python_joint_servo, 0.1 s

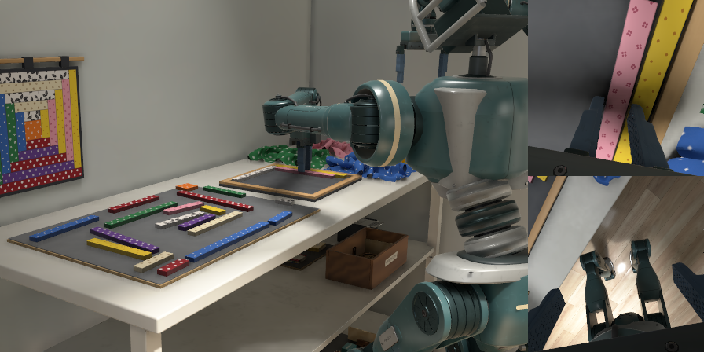R joints 140 21 -98 93 -43 98 -108, 349 -47 312, 0 0 -100, 0 -100 0, 110. L joints 86 25 -82 60 -97 94 78, 595 187 30, 0 1 -100, 68 -73 -1, 26. Torso joints 264. Base. Camera -1129 782 419, 94 -26 -22, -26 -97 1
right.servo_j([2.439, 0.370, -1.719, 1.624, -0.756, 1.711, -1.890])
right.gripper.move(0.110)
left.servo_j([1.497, 0.432, -1.425, 1.049, -1.689, 1.644, 1.354])
left.gripper.move(0.026)
torso.move(0.264)
base.move(0.000, 0.000, 0.000)

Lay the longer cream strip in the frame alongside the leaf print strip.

left.servo_j([1.504, 0.431, -1.423, 1.050, -1.687, 1.651, 1.355])
left.gripper.move(0.036)
